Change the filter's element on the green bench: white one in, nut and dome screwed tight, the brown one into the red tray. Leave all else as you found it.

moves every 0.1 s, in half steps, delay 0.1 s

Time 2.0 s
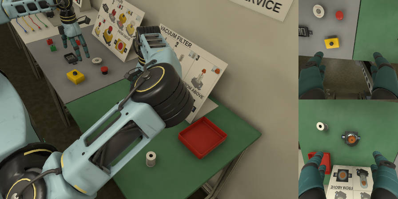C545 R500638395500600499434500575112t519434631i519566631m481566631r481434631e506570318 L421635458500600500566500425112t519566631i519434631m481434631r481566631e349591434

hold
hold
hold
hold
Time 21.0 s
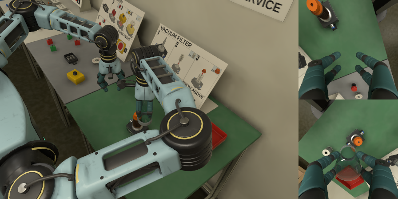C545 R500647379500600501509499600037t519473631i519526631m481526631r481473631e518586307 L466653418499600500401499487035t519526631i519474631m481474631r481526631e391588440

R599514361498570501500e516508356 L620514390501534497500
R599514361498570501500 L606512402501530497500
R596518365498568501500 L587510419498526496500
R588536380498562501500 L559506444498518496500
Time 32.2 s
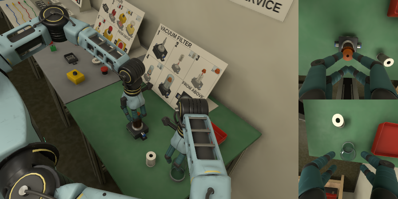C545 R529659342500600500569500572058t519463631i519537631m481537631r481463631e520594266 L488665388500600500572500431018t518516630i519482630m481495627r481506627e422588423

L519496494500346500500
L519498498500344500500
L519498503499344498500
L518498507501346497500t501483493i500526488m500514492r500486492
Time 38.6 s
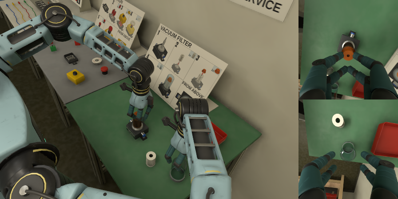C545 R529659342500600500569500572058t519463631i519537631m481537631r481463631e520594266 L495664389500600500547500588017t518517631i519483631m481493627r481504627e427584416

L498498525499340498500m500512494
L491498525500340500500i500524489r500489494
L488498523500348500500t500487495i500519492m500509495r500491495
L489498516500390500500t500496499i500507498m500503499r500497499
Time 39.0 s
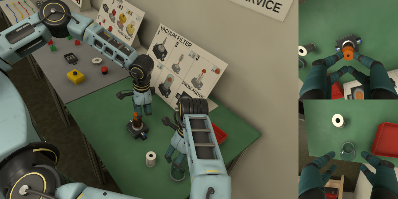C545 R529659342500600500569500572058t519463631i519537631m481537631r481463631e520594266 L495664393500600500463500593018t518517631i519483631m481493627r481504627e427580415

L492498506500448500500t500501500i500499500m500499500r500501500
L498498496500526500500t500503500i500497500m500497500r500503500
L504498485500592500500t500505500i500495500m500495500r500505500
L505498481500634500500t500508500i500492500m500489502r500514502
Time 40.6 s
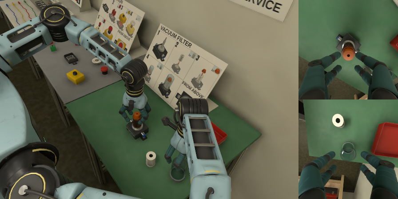C545 R529659342500600500569500572058t519463631i519537631m481537631r481463631e520594266 L489664387500600501593500463033t518524631i519475631m481476631r481524631e424587421

L480498519500662500500
L485500522500662500500
L489500524500662500500
L496500526500664500500
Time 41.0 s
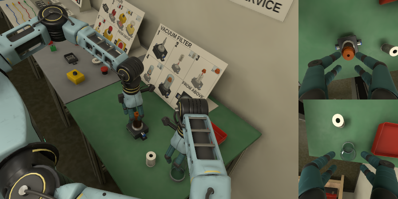C545 R529659342500600500569500572058t519463631i519537631m481537631r481463631e520594266 L486664390500600500531500405033t518524631i519475631m481475631r481524631e421588424

L500498526501664502500
L506498524501662502500
L511498521500654500500t500494500i500506500m500505500r500495500e504510498
Re500494504 L508500514500618500500t500498500i500503500m500503500r500498500e506506498
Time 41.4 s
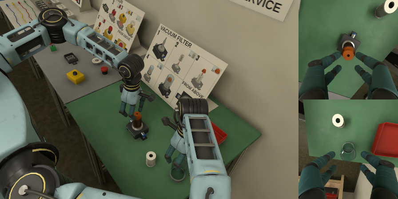C545 R529659342500600500569500572058t519463631i519537631m481537631r481463631e520594266 L487664394500600500446500416033t518524631i519475631m481476631r481524631e419592426

L506500508500574500500t500491497i500514496m500513496r500487496e502506499
Lt500495500i500505500m500505500r500496500e502504499
Li500504500r500497500
Lt500502501i500498501m500501502r500499502
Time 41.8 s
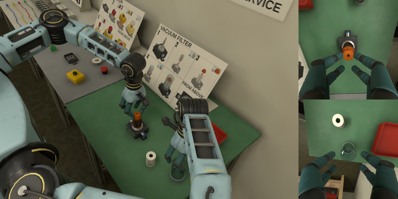C545 R529659342500600500569500572058t519463631i519537631m481537631r481463631e520593266 L488664395500600500416500445021t518518631i519482631m481484630r481516629e420592426

Lm500502501r500498501
Lt500494498i500509497m500507498r500494498
Lt500484494i500522491m500518492r500483492
L496498500500492500500t500478490i500531484m500527485r500474485
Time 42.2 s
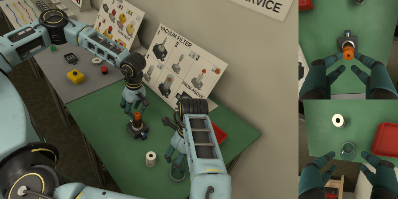C545 R529659342500600500569500572058t519463631i519537631m481537631r481463631e520593266 L488664395500600500416500446023t518519631i519481631m481485631r481515631e420592426

L491498495500456500500t500478490i500531484r500477487
L487498490500412500500r500482490
L485496485499376498500i500531484
L487496480499358498500
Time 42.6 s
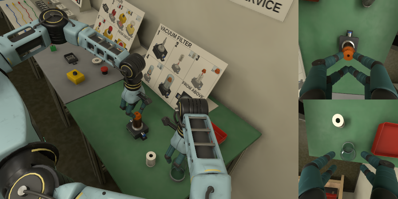C545 R529659342500600500569500572058t519463631i519537631m481537631r481463631e520593266 L487664395500600500433500426017t518517630i519483630m481495627r481506626e419592426

L491496478499350498500e507482491
L494496476500348500500
L499496477500348500500
L503496477500348500500
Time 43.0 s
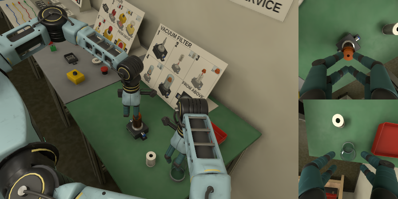C545 R529659342500600500569500572058t519463631i519537631m481537631r481463631e520593266 L486664391500600500507500400017t518517630i519483631m481495627r481506627e420590425

L508496479499350498500
L512496482499350498500
L516496487499350498500
L518496490499348498500
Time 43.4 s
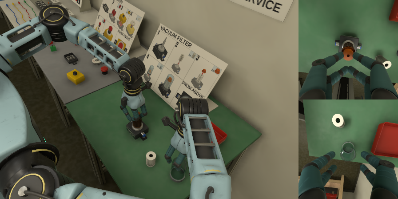C545 R529659342500600500569500572058t519463631i519537631m481537631r481463631e520593266 L488664388500600500577500437017t518516630i519483631m481495627r481506627e422588423

L519494494500348500500e518484477
L519494498500348500500
L519494505502350499500
L518494507502350499500
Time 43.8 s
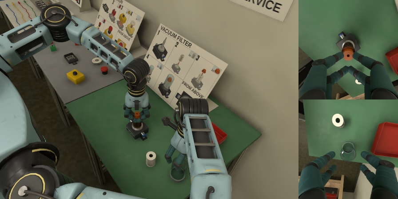C545 R529659342500600500569500572058t519463631i519537631m481537631r481463631e520593266 L491664387499600500599501514017t518517630i519483631m481495627r481506627e425586420

L516494513502350499500
L513494516502348499500
L511494519502348499500
L505494522502348499500e503480486
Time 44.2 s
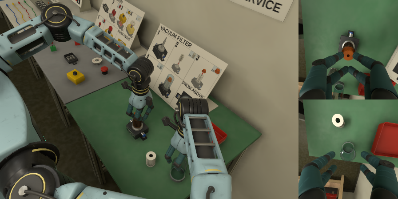C545 R529659342500600500569500572058t519463631i519537631m481537631r481463631e520593266 L494664389500600500558500582017t518516630i519483631m481495627r481506627e427584417

L501494522501350497500
L497494523501350497500
L492494523500350500500
L487494521500356500500
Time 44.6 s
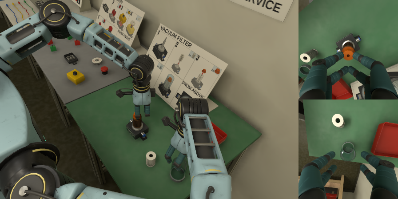C545 R529659342500600500569500572058t519463631i519537631m481537631r481463631e520593266 L495664392501600500480500598017t518516630i519483631m481495627r481506627e427581415

L489496516500394500500
L491498510500438500500
L495498504
hold
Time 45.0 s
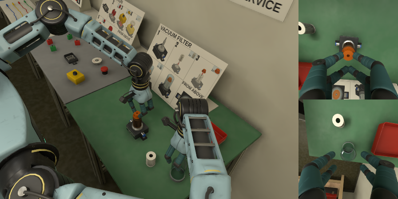C545 R529659342500600500569500572058t519463631i519537631m481537631r481463631e520593266 L494663395500600500433500574017t518516630i519483631m481495627r481506627e426578415

hold
hold
L497482499
R495498504t500506500i500494500m500494500r500506500 L496466502
R483498521t500502500i500498500m500498500r500502500 L488456507
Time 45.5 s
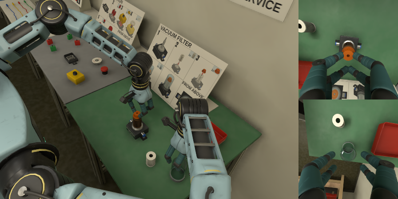C545 R529659342500600500569500572058t519463631i519537631m481537631r481463631e520593266 L494663395500600500430500572017t518516630i519483631m481495627r481506627e426578415

R464496544t500506500i500491499m500491499r500509499 L474458520i499531483
R442496573t500505500i500495500m500495500r500505500 L448468542
R422496597i500495500r500505500 L423478564
R410496615t500505500i500496500m500496500r500505500e509482618 L398484583
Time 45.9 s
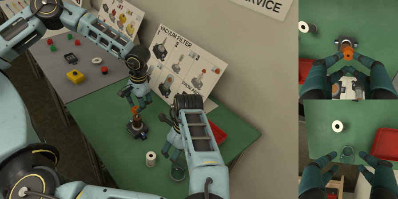C545 R525659347500600500569500572047t519468631i519531631m481531630r481469631e521593271 L491656397500600501430500572017t518516630i519483631m481495627r481506627e422574417

R402496623t500501500i500498500m500498500r500502500 L385486593
R401494623t500506499i500490498m500490498r500510498 L379486598
R401494623t500502500i500498500m500498500r500502500 L377488599
R401494623t500505499i500493499m500494499r500507499 L379488598e372514557
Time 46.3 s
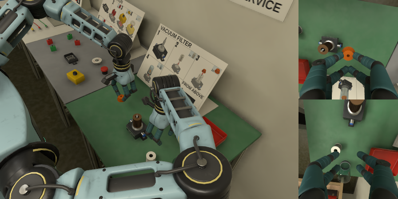C545 R511659365500600499569500572039t519472631i519527631m481527630r481473631e522590291 L475654411501600500430501572017t518516630i519483631m481495627r481506627e405569427

R402498623t500500501i500502501m500502501r500498501 L384490594e370538556
R414506609 L400490580e383552548
R429518587 L417494566e407554536
R454540555 L443494544
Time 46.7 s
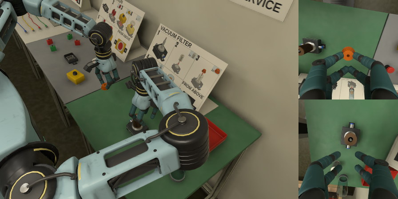C545 R496658384500600499569501572033t519475631i519524631m481525630r481476631e516590312 L457652426501600500430501572017t518516630i519483631m481495627r481506627e385573436

R475556528 L465496526t501480492i499531483
R491562508 L483498512i499531483
R500556500t500507500i500494500m500495500r500506500 Li499531483
R499538498t500513500i500488500m500489500r500512500 Li499531483
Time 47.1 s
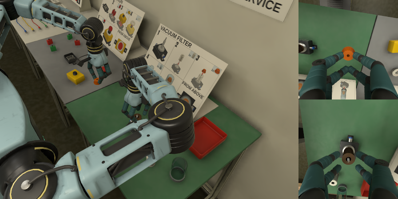C545 R490666392500600499569500572035t519474631i519525631m481526631r481475631e513594320 L450652432501600500430501572017t519516630i519483631m481495627r481506627e376577438

R499522498t500513500m500489500r500512500
Rt500506500i500495500m500490500r500505500
Rt500503500i500495500m500501500r500500499 Li499530484m500516491r500484491
Rt500504498i500494498m500494498r500507497
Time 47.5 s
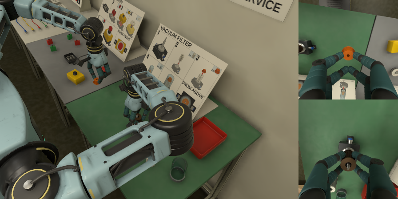C545 R490671392500600500569500572013t519486632i519516631m481517631r481483632e513596321 L450652432500600500430500572017t519516630i519483631m481495627r481506627e376577438

Rt500509496i500487495m500487495r500515494
Rt500511495i500484493m500483493r500518493
Rt499508497i500488495m500487495r500514495 Lt500481492i499530484
hold
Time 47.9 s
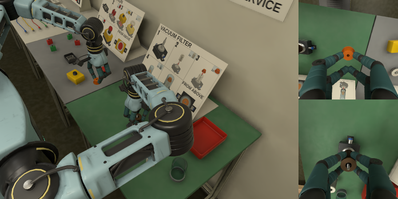C545 R490671392500600500569500572007t519489630i519513630m481516631r481485630e513596321 L450652432500600500430500572017t519516630i519483631m481495627r481506627e376577438

Rt499506498
R501500497 L500498496
Ri500490496 L502498495
R502500495
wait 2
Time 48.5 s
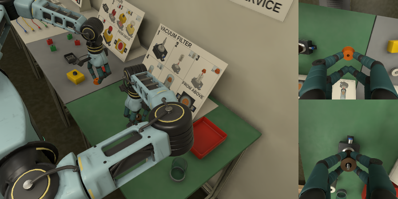C545 R490671392500600500569500572008t519489630i519513630m481516631r481485630e513597321 L450652432500600500430500572017t519516630i519483631m481495627r481506627e376577438

hold
R499470498
R499440498
R499412498
R500402496500502500500t500507497i500489495m500486494r500514494
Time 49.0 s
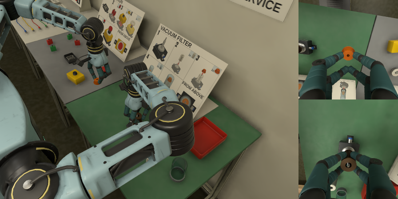C545 R490668392500600500569500572008t519489630i519513630m481516631r481485630e513595320 L450652432500600500430500572017t519516630i519483631m481495627r481506627e376577438

R510412487500512500500t500508496i500487494m500484493r500516493
R523428477500526500500t500509496i500485493m500482492r500518493
R549456453500558500500t499509496i500484493m500482492r500519492e519470448
R576480428500588500500
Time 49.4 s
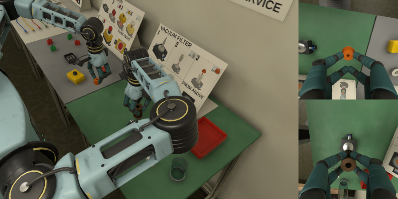C545 R492654391500600501573500569007t519490630i519512630m481515630r481485630e514589317 L450652432500600500430500572017t519516630i519483631m481495627r481506627e376577438

R601494406498618501500t499507497i500488494m500485493r500516493
R615502394498634501500t499508497i500486494m500483493r500518493
R622506395498642501500t500509496i500485493m500482492r500519492
R625510407500646500500
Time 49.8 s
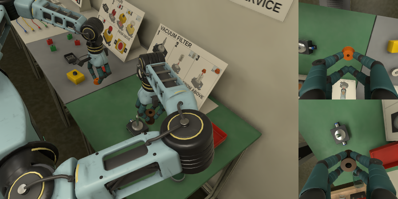C545 R505652379500600501598500521006t519490630i519512630m481515630r481485630e519586303 L450652432500600500430500572017t519516630i519483631m481495627r481506627e376577438

R630514433500648500500e510504441
R635520466498648501500
R641526505497648499500
R640532536499644498500
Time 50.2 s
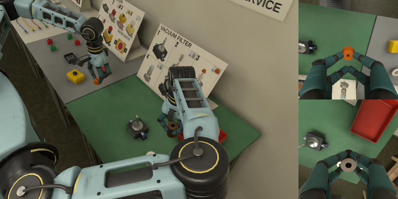C545 R526654367499600501583501444006t519490630i519512630m481515630r481485631e521587291 L450652431500600500430500572017t519516630i519483631m481495627r481506627e376577438

R625546548498626496500
R604558549500604496500
R569564534500570496500
R537562519
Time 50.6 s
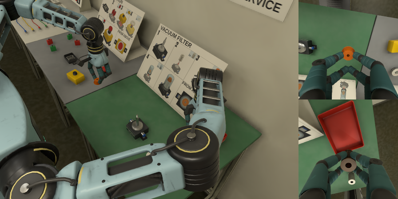C545 R546660373499600499526500404006t519490630i519512630m481515630r481485631e520592302 L450652432500600500430500572017t519516630i519483631m481495627r481506627e376577438

R514546507501516497500
hold
hold
Rt499504499i500491496m500487495r500513495
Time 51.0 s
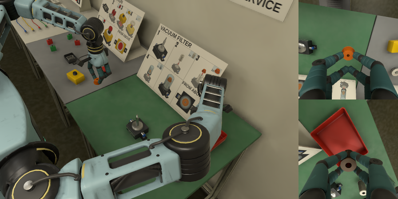C545 R551668375499600500509500400006t519490630i519512630m481515630r481485631e519597307 L450652432500600500430500572017t519516630i519483631m481495627r481506627e376577438

hold
hold
hold
R499520498
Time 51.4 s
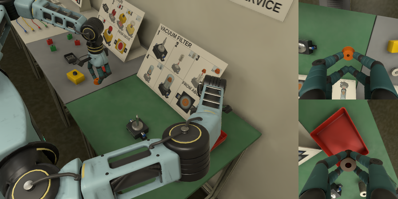C545 R551669375500600500509500400007t519489630i519512630m481515630r481485631e519597308 L450652432500600500430500572017t519516630i519483631m481495627r481506627e376577438

R499542498502500499500
R499556498
R499556498
R499544498 Li501530483
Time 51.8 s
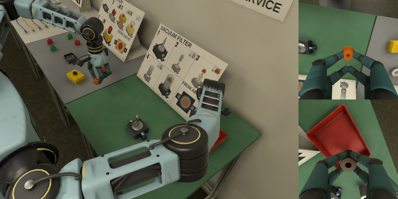C545 R551674376500600500509500400007t519489630i519512630m481515630r481485631e519599308 L450652432500600500430500572017t519516630i519483631m481495627r481506627e376577438

R497532497t500504498i500493497m500490496r500510496 Li501530483
R497518497t500501499i500498499m500497499r500504499 Li501530483
Rt500499500i500501500m500501500r500499500 Li501530483
Rt500497500i500503500m500503500r500497500 Li501530483
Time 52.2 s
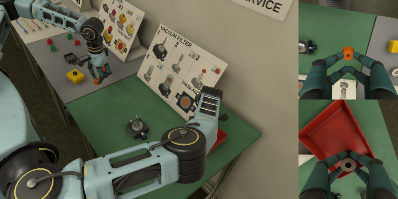C545 R551680376500600500509500400008t519489630i519512630m481515630r481485631e519603309 L450652432500600500430500572017t519516630i519483631m481495627r481506627e376577438

Rt500495500i500505500m500505500r500495500 Li502530483
Rt499487500i500511500m500510500r500490500 Lt499481492i502530483
Rt499489501i500512501m500511500 Li502530483
Rt499493501i500508501m500505500r500496500 Li502530483
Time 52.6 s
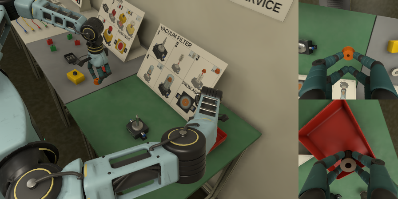C545 R551680375500600500509500400019t519483630i519518630m481521631r481480631e519603309 L450652432500600500430500572017t519516630i519483631m481495627r481506627e376577438

Ri500502501m500500501 Li502530483
Rm500497500 Li502530483
Li502530483
R499480498 Li502530483
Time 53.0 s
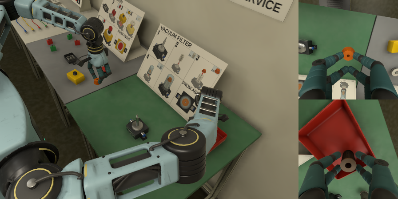C545 R551680375500600500509500400033t518476631i519525631m481525631r481475631e519603309 L450652432500600500430500572017t518516630i519483631m481495627r481506627e376577438

R499448498 Li501530483
R494412496 Li501530483
R489386494e504442483 Li501530483
R468390481t500494500i500506500m500506500r500495500e506436463 Lt501481492i501530483
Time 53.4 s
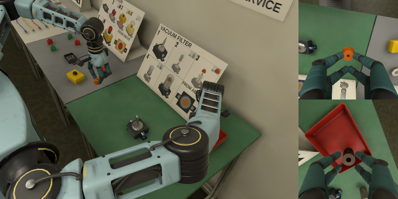C545 R551672376500600501509501400032t518476631i519524631m481524631r481475631e519600308 L450652432500600500430500572017t518516630i519483631m481495627r481506627e376577438

R435414465 Li501530483
R397448444498500501500r500495500
R366474427
R345490419t500501500i500499500m500499500r500501500
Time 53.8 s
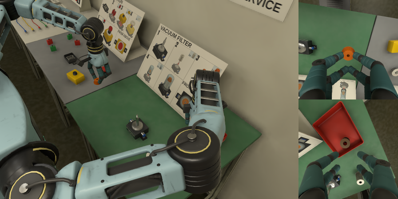C545 R541659370501600501509501400043t518470631i519529631m481529631r481471631e521590299 L450652432500600500430500572017t518516630i519483631m481495627r481506627e376577438

R333498415r500501500
R338506422e498486435
R353514432
R386528449
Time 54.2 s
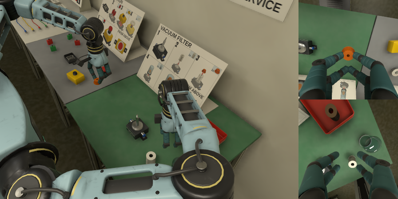C545 R517659358502600501509501400041t518471631i519528631m481528631r481471631e521587284 L450652431500600500430500572017t518516630i519483631m481495627r481506627e376577438

R427544466
R460546482 Li501530483
Li501530483
R491516495 Li501530483
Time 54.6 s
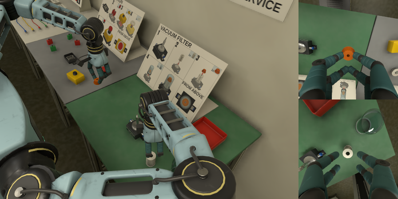C545 R505665353501600500509500400040t518471631i519528631m481528631r481471631e521587281 L450652432500600500430500572017t518516630i519483631m481495627r481506627e376577438

Li501530483
Li501530483
Li501530483
Li501530483
R499512498 Li501530483
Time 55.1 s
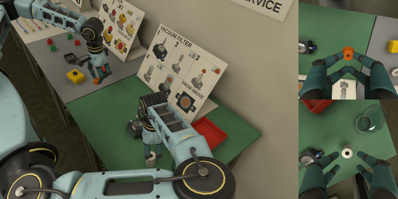C545 R504666353500600500509500400040t518471631i519528631m481528631r481471631e522588282 L450652432500600500430500572017t518516630i519483631m481495627r481506627e376577438

R498532501 Li501530483
R498554501 Li501530483
R498568501 Li501530483
R498566501 Li501530483
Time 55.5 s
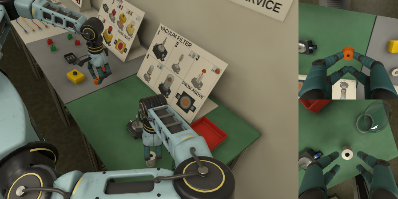C545 R504670353500600500509500400040t518471631i519528631m481528631r481471631e522590283 L450652432500600500430500572017t518516630i519483631m481495627r481506627e376577438

R497558499e502518521 Li501530483
R497540499 Li501530483
R497524499 Li501530483
Li501530483
